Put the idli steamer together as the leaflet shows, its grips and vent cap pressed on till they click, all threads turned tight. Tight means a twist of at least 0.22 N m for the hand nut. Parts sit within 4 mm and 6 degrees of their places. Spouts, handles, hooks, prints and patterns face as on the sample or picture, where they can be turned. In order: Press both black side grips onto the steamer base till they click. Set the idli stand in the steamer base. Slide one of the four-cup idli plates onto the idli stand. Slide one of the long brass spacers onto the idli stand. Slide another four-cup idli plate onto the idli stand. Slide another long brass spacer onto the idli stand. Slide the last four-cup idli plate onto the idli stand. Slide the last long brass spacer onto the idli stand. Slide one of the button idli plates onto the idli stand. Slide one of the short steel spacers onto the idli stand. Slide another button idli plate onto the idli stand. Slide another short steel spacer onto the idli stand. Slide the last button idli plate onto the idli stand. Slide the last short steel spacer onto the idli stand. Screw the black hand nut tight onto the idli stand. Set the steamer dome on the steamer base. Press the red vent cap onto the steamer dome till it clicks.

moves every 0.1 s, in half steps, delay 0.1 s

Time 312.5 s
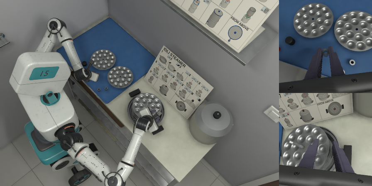C562 R544846396536577553546534418038e488810294 L450862473523582552591501459018e398776497

L570472451501536498500e517492481
L569472452501536498500e515492481
L568472451498538499500e511496486
L569472449498538499500
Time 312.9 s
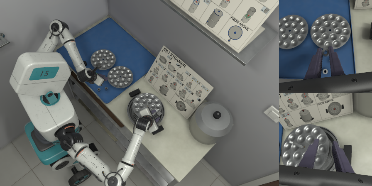C562 R544846396536577553546534418038e488810294 L465856463537582544576501435018e402775493

L569472449500538500500
L567474448500538500500
L566474450498538499500
L566472450500538497500
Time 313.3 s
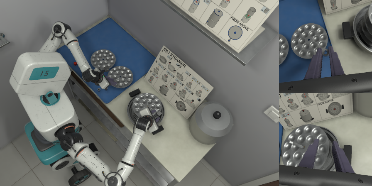C562 R544846396536577553546534418038e488810294 L480850451548582531554501416018e406776490

L566472450500536497500
L567472448500536500500
L566472447500538500500e523510483
L564472449498538499500e523510483
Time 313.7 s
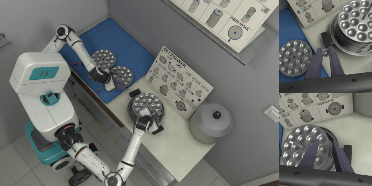C562 R544846396536577553546534418038e488810294 L497843438555582514525501403018e413779486

L564472449500538497500
L564472449500538497500
L564472449500538500500
L563472450500536500500
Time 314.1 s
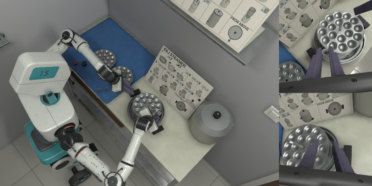C562 R544846396536577553546534418038e488810294 L512837427557582498496500400018e420783481

L555476454500532497500
L545480461500528497500
L536484469501522498500
L527488478501516498500
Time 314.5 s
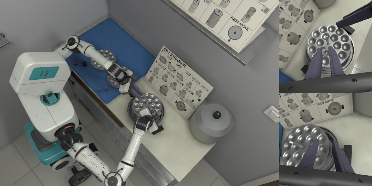C562 R544846396536577553546534418038e488810294 L522832418555582486475500403018e426788473

L514492488500510497500
L504498498
hold
L500500500
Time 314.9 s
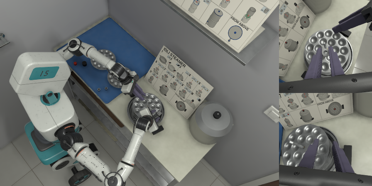C562 R544846396536577553546534418038e488810294 L524832416555582483470500405018e427789472

L503500500
L515502497
L528504493
L534504491
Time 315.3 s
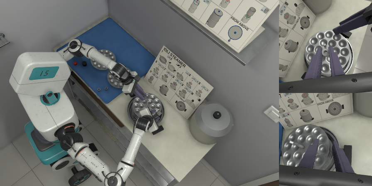C562 R544846396536577553546534418038e488810294 L526832416555582483470500405018e428789471

L533502490
L525504494
L514504498
L507506500
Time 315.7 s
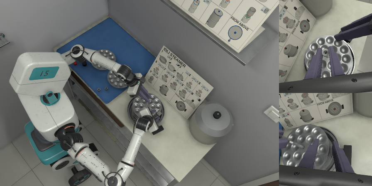C562 R544846396536577553546534418038e488810294 L533833414555582483470500404018e432792463

L501508498
L500510500
L500508500
L500508500
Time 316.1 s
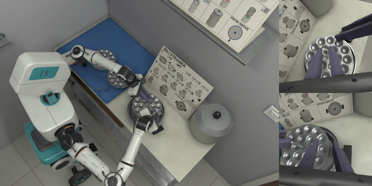C562 R544846396536577553546534418038e488810294 L533835414555582483470500404018e432793463

L500508500
hold
L500502500
hold
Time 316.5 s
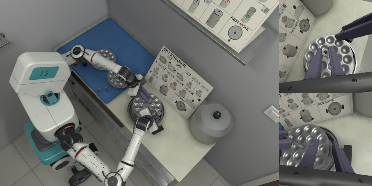C562 R544846396536577553546534418038e488810294 L533836414555582483470500404018e432793464

hold
L500514500
L498526499
L500518500
hold
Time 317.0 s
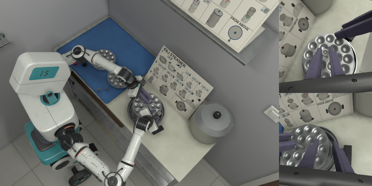C562 R544846396536577553546534418038e488810294 L533840414555582483470500404018e432794464

hold
L500500500
L500504500
L500524500
L499544502
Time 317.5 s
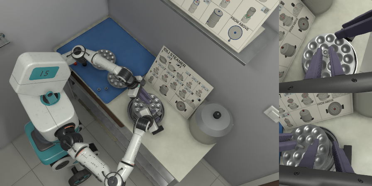C562 R544846396536577553546534418038e488810294 L533840414555582483470500404018e432795465

L500552500
L500548500
L500538500
L500524500499500502514
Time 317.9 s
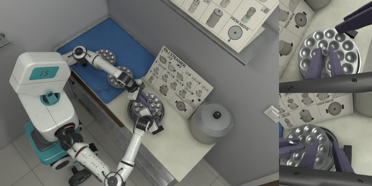C562 R544846396536577553546534418038e488810294 L533851414555582483470500404018e433800467

L500510500
hold
hold
hold
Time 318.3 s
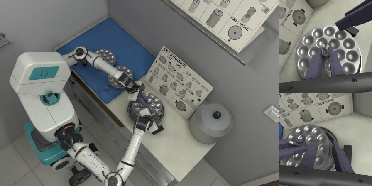C562 R544846396536577553546534418038e488810294 L533853414555582483470500404018e433801467

hold
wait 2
L481482505
R502500501 L462462514500500500506
R500496510 L454444530
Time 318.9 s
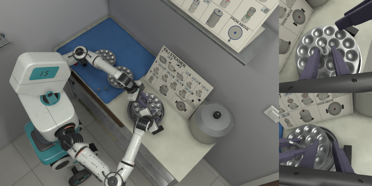C562 R544846396536577553546534418038e488810294 L530851415555582483470500404032e431798471

R501490521500502500500 L456438544500498500500
R506482542500508500500 L477444566496496502500
R507476560500512500500 L500458586492494504500
R505476572500514500500 L513470598490494503500
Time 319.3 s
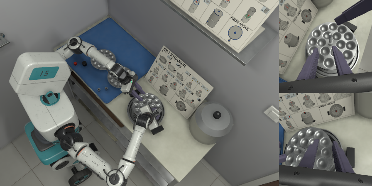C562 R545844401537577552544535417038e491807298 L523839424555582483472499404038e425793480

R501476574500514500500e527454566 L515476599492494501500
R493478575500514500500 L509480600492494501500
R483482578500516500500 L502486602490492503500
R474492581501516498500 L497492603490492503500
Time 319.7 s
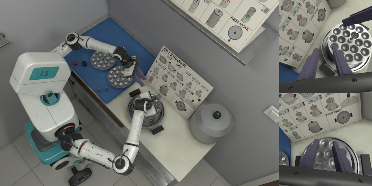C562 R545839417542577547535534413038e497797313 L525833446555581480477492403038e421795488

R464498580501516498500 L488502602490492503500
R452508576500518500500 L479512597489492502500
R443518575500518500500e502468590 L470522593490492500500
R434528570500516500500e498472589 L461534584492492501500
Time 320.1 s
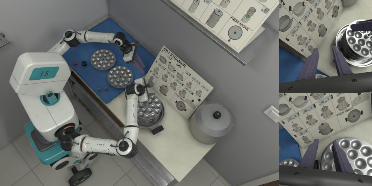C562 R537839435549577541523534409038e501790332 L523834469555580476483483403038e415799497

R430536562500516500500e495482589 L456542574490492503500
R428544555500514500500e492490587 L453550565490492503500
R425548549500512500500 L450556555492494501500
R423552545502512501500 L448560548493494502500
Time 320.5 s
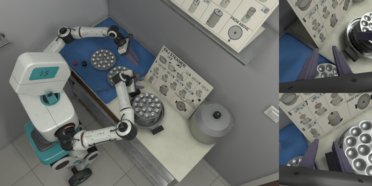C562 R522846449553577535512534407038e499786352 L513843486556579474489476404038e403806508

R424556540502512501500 L447562543493494502500e442532534
R425560536500512500500 L446568537493496502500e440532529
R425560533500510500500 L446570532493496502500e443532525
R430558529500508500500 L448566528494496501500
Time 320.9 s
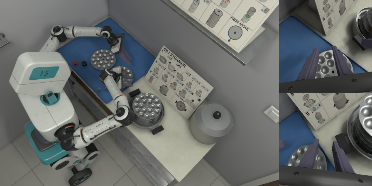C562 R505859458556577530503534406038e495787371 L502857495556578472493471405038e389814516

R436554524500508500500 L453560525494496501500
R451540518500506500500 L465546519
R467526513502504501500 L479530511497498500500
R486512505 L489514504
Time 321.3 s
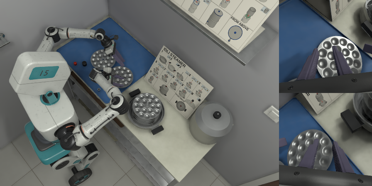C562 R490871464559577526498534406038e489793388 L491871501556577470496467406038e377821520

R497504500
R500500500
hold
R500502500 L502502501
R498518496 L499518504
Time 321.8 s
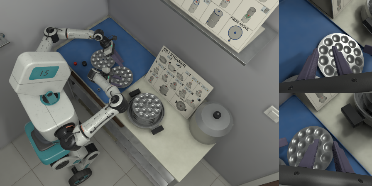C562 R489872464558577526497535406038e489793388 L490872502557577470497466406038e377822520

R496536495 L497536508
R497544498 L500544507
R500542500 L500542503
R502530501 L500530497
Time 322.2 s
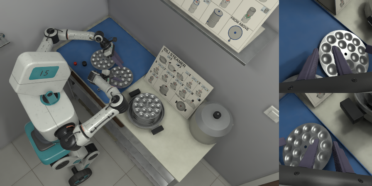C562 R488879464558577526497535406038e489798390 L490879503557577470497466406038e377825520

R502518504e494506508 L499518494
R500508510 L499508492
R500502513 L498502489
R500500513 L500500487
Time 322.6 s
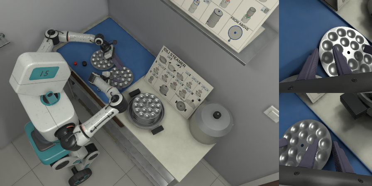C562 R489883465558577526497535406038e488799391 L490883501557577470497466406038e377827520

R501500516 L501500483
L499500482
L500500480
hold
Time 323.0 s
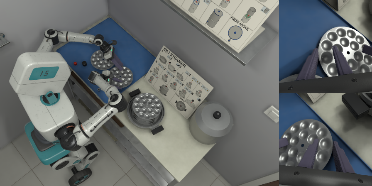C562 R489883465558577524496532405039e488800392 L490883502557577473498468405039e376826520

hold
R500472513 L500474480e507482500
R501446508 L501446476e507474500
R505426486506500499500 L504430455494506501500e513472500
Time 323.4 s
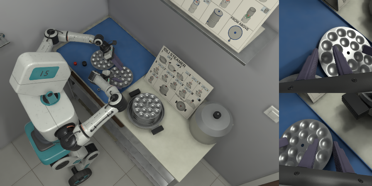C562 R489881465558578524496532405039e488799392 L490881502557577473498468405039e376825520

R508424463506502499500 L509430432
R512428441 L514434415496508502500
R515432428504504498500 L517438402496510502500
R515436424e517454425 L516442397
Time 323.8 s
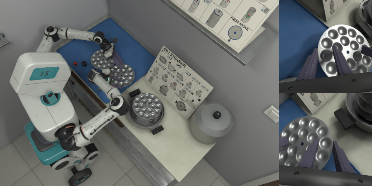C562 R490867456558578524495533406039e491790382 L492866492557577471496467406039e379818520

R515436424503504500500 L518442398497508500500
R515436424503506500500 L516442397497510500500
R515438424 L516444397496510502500
R515436424504504498500 L516442397496510502500
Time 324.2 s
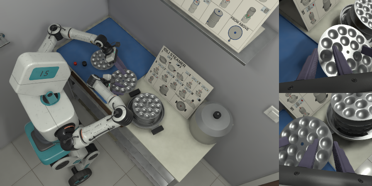C562 R493852435559578521491532406039e495780359 L497852471555577469493468406039e391809515

R515436424506504499500 L516440397
R515436424504504498500e494484402 L516440397497508500500
R515438424504504498500e488488403 L516442397497510500500
R513442430504504498500e488496410 L513446404496510499500
